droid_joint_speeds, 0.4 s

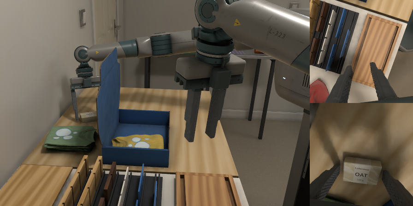R joints 72 47 -70 41 -86 87 -98, 703 -536 21, 0 29 -96, -100 1 0, 97. L joints 94 37 -76 102 99 -99 -23, 595 162 261, 0 -10 -99, -100 0 0, 41. Torso joints 702. Base. Camera 913 647 557, -37 -85 -37, -92 39 3

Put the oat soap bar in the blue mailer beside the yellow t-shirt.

[-0.01, 0.02, 0.00, 0.03, 0.00, -0.01, 0.01, 0.28, 0.00, 0.00, 0.00, 0.00, 0.00, 0.00, 0.00, 0.68, 0.000, 0.000, 0.000, 0.000]
